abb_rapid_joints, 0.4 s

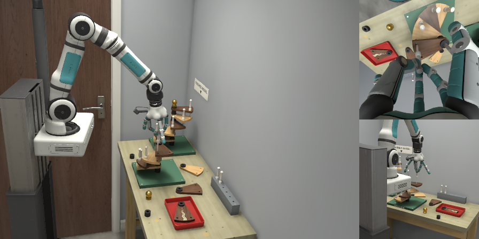R joints -15 9 126 3 37 -17, 488 126 284, 13 7 -99, 86 49 15, 6, tips 0 -11 146, 89 -29 145, 7 9 146, -6 9 147, -98 -32 141. Torso joints 799. Base. Camera 409 -1472 1017, 10 92 -38, 99 -8 7
MoveAbsJ [-15.1,8.9,125.8,3.4,36.8,-17.4], vmax, fine, tool0;
g_MoveTo 6.1;
Set_thumb [0.0,-10.8,145.8];
Set_index [88.8,-29.0,144.9];
Set_middle [6.8,9.1,145.6];
Set_ring [-6.2,9.0,146.7];
Set_little [-98.0,-31.7,141.4];
Set_torso [798.6];
Set_base [0.0,0.0,0.0];

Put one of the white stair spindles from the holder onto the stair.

MoveAbsJ [-14.9,9.1,125.7,3.7,36.9,-17.7], vmax, fine, tool0;
g_MoveTo 0.0;
Set_thumb [0.0,7.2,133.8];
Set_index [88.4,-28.5,145.3];
Set_middle [-4.2,-4.9,134.6];
Set_ring [4.8,-8.0,133.7];
Set_little [-99.0,-31.7,140.3];
Set_base [0.0,0.1,0.0];
